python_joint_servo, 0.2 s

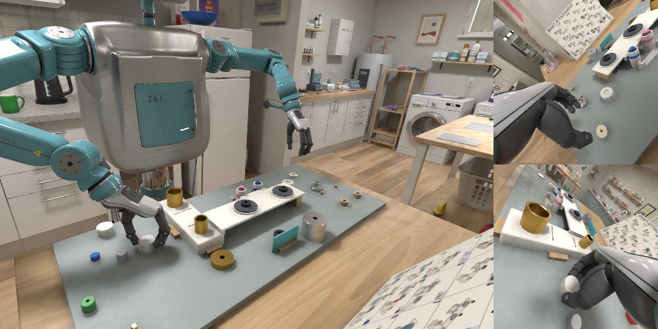R joints 67 68 -95 116 56 -31 15, 410 -233 38, 2 2 -100, 70 71 2, 32, tips 15 21 125, 24 68 126, 6 69 126. L joints 49 89 -66 129 51 -42 41, 396 342 122, 2 0 -100, -97 26 -2, 52, tips 15 -13 124, 24 -80 125, 6 -80 126. Torso joints 372. Base. Camera 898 -439 436, -63 67 -39, 71 70 5
right.servo_j([1.173, 1.188, -1.656, 2.032, 0.975, -0.534, 0.268])
right.gripper.move(0.032)
right.move_thumb(0.015, 0.021, 0.125)
right.move_index(0.024, 0.068, 0.126)
right.move_middle(0.006, 0.069, 0.126)
left.servo_j([0.862, 1.552, -1.147, 2.254, 0.894, -0.738, 0.709])
left.gripper.move(0.052)
left.move_thumb(0.015, -0.013, 0.124)
left.move_index(0.024, -0.080, 0.125)
left.move_middle(0.006, -0.080, 0.126)
torso.move(0.372)
base.move(0.000, 0.000, 0.000)

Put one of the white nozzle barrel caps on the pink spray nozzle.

right.gripper.move(0.016)
right.move_thumb(0.016, 0.032, 0.123)
right.move_index(0.023, 0.065, 0.125)
right.move_middle(0.006, 0.065, 0.124)
left.move_thumb(0.016, -0.013, 0.125)
